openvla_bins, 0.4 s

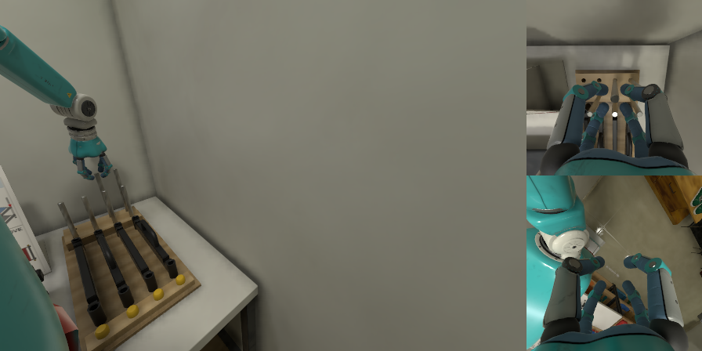R 117 -88 -489, 13 96 26, -68 28 -68, 40, tips 0 -27 123, 27 0 123, 0 27 123, -27 0 123. L -534 -8 629, -21 81 55, -1 -56 83, 28, tips 0 21 123, 20 0 123, 0 -20 123, -21 0 123. Base. Head 43 23. Camera 438, 0 -92 -39

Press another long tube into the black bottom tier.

128 128 128 128 128 128 82 128 128 128 128 128 128 128 128 128 128 128 128 128 173 147 128 128 128 55 128 128 128 128 128 128 128 128 128 128 128 128 128 128 128 128 128
